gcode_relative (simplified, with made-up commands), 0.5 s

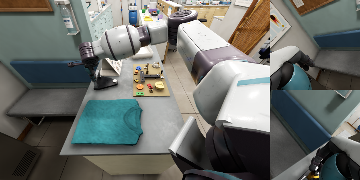R 778 -276 111, 0 1 -100, 93 -37 0, 16, tips 21 39 153, 34 75 155, 9 76 155. L 720 174 467, 1 0 -100, -100 0 -1, 119, tips 22 14 152, 30 -130 154, 6 -130 154. Base. Head -47 45. Camera 169 -60 567, 48 -51 -71, -73 -68 0

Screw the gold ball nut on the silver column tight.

T1 G91 G1 X0.2 Y0.9 Z0.7 A0.4 B-0.4 C-33.8 S1.3
